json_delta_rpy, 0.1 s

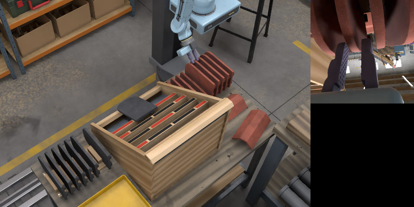R 354 -327 126, 71 0 -71, 1 100 0, 20. Base. Camera 1323 -1449 1723, -44 39 -81, 64 77 2

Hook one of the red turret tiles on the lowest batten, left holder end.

{"arm": {"position": {"x": 9.8, "y": -0.8, "z": -9.6}}}
